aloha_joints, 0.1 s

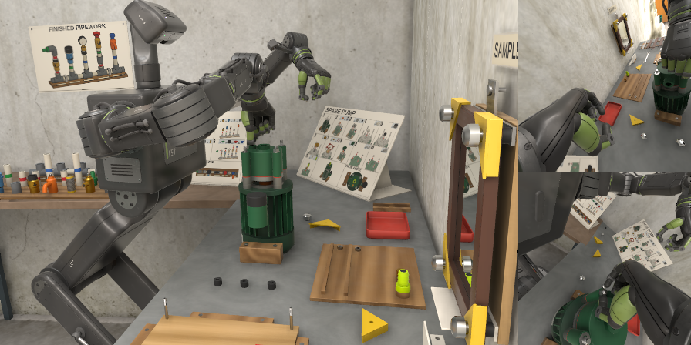R joints 100 28 -76 119 112 -65 -6, 289 38 259, -1 0 -100, -17 98 0, 8, tips 17 31 107, 18 63 108, 6 43 74, -10 40 66, -21 39 59. L joints 115 86 -79 114 118 -75 4, 371 297 338, 0 -26 -97, -82 55 -15, 8, tips 18 -30 106, 18 -64 108, 6 -44 74, -10 -40 66, -22 -39 60. Torso joints 325. Base. Camera 724 -1033 487, -36 90 -25, 93 36 -5
[2.001, 1.506, -1.385, 1.996, 2.067, -1.313, 0.070, 0.09, 0.018, -0.030, 0.106, 0.018, -0.064, 0.108, 0.006, -0.044, 0.074, -0.010, -0.040, 0.066, -0.022, -0.039, 0.060, 1.752, 0.486, -1.326, 2.080, 1.947, -1.130, -0.108, 0.08, 0.017, 0.031, 0.107, 0.018, 0.063, 0.108, 0.006, 0.043, 0.074, -0.010, 0.040, 0.066, -0.021, 0.039, 0.059, 0.325, 0.000, 0.000, 0.000]

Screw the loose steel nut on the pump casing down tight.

[2.001, 1.506, -1.385, 1.995, 2.068, -1.313, 0.069, 0.09, 0.018, -0.030, 0.107, 0.018, -0.064, 0.108, 0.006, -0.044, 0.074, -0.010, -0.040, 0.066, -0.021, -0.039, 0.060, 1.671, 0.412, -1.266, 1.958, 2.080, -1.269, -0.472, 0.08, 0.017, 0.031, 0.107, 0.018, 0.063, 0.108, 0.006, 0.044, 0.074, -0.010, 0.040, 0.065, -0.021, 0.039, 0.059, 0.325, 0.000, 0.000, 0.000]
